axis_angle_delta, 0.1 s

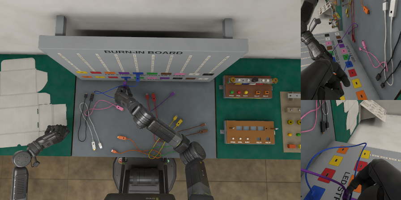R 537 95 185, 81 -2 -59, 2 100 -1, 5, tips 14 32 124, 16 60 125, 7 45 62, -10 43 56, -22 42 51. L 352 416 162, 81 0 -59, 0 100 0, 16, tips 17 -25 106, 17 -69 108, 6 -43 74, -10 -40 66, -21 -39 60. Base. Camera 339 -29 1275, 13 -1 -99, 1 -100 1

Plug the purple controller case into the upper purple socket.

right position: 1.9 0.5 0.0; rotation: 0.34 0.10 0.93 0.7; gripper: 0.0; thumb: 0.2 1.5 -0.5; index: 0.3 -1.6 -0.6; middle: 0.0 0.0 0.0; ring: 0.0 0.0 0.0; little: 0.1 -0.1 0.1
left position: 0.0 0.0 0.0; gripper: 1.6; thumb: 0.0 0.0 0.0; index: 0.0 0.0 0.0; middle: 0.0 0.0 0.0; ring: 0.0 0.0 -0.1; little: 0.1 0.0 0.0
base: 0.0 0.0 0.0
